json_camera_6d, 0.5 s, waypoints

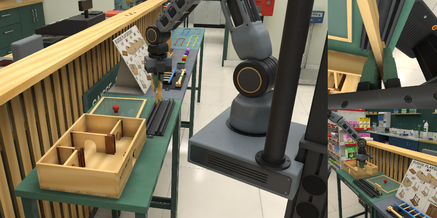R -23 -102 1256, -1 91 42, 96 -10 25, 8. Base. Camera 600, 1 -91 -41
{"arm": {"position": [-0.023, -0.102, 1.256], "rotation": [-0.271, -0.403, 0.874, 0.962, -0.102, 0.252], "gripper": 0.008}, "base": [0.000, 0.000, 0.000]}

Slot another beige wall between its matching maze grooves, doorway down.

{"arm": {"position": [-0.093, -0.027, 1.090], "rotation": [-0.761, -0.274, 0.588, 0.648, -0.302, 0.699], "gripper": 0.000}, "base": [0.000, 0.000, 0.000]}
